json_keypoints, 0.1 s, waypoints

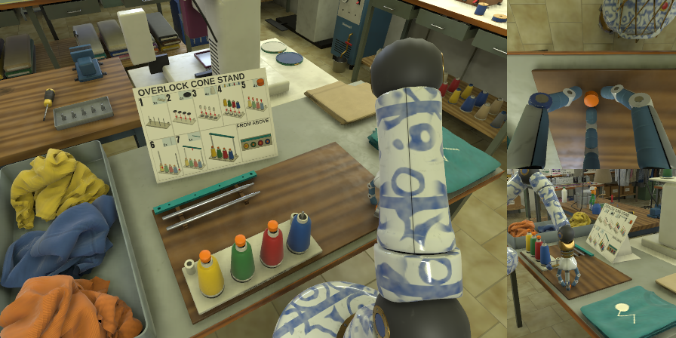R 354 -324 25, 0 1 -100, 51 86 0, 34, tips 0 -25 147, 22 12 146, -22 12 146. Base. Camera 28 261 732, 63 -33 -70, -47 -88 -1
{"arm": {"points": [355.0, -325.1, 145.4, 340.7, -347.6, 25.4, 368.3, -301.1, 25.5], "thumb": [0.0, -25.3, 146.7], "index": [21.7, 12.2, 146.3], "middle": [-21.7, 12.4, 146.2]}, "base": [0.0, 0.0, 0.000]}

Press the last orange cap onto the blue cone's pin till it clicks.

{"arm": {"points": [354.8, -323.8, 145.8, 344.2, -342.6, 26.0, 365.7, -306.4, 25.7], "thumb": [0.0, -16.3, 146.7], "index": [14.7, 8.2, 146.3], "middle": [-15.7, 8.4, 146.2]}, "base": [0.5, 0.3, 0.000]}
